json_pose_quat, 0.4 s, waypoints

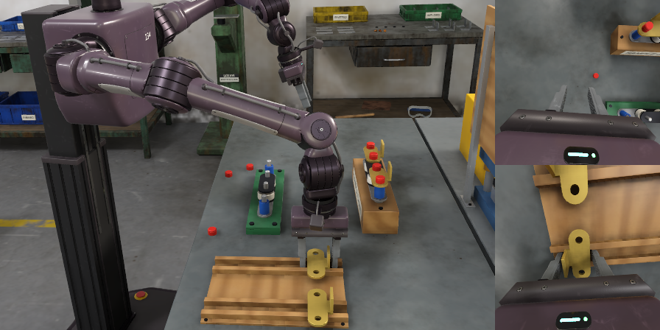R 637 -311 23, 0 0 -100, -99 -17 0, 54. L 515 259 183, 34 4 -94, 11 -99 0, 41. Base. Camera 769 -1267 684, -25 87 -41, 96 26 -4
{"right": {"position": [0.637, -0.311, 0.023], "rotation": [0.001, -0.765, 0.644, 0.001], "gripper": 0.054}, "left": {"position": [0.515, 0.259, 0.183], "rotation": [0.008, -0.983, -0.057, -0.173], "gripper": 0.041}, "base": [0.000, 0.000, 0.000]}

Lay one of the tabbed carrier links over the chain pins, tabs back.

{"right": {"position": [0.637, -0.311, 0.028], "rotation": [0.000, -0.765, 0.644, 0.001], "gripper": 0.036}}
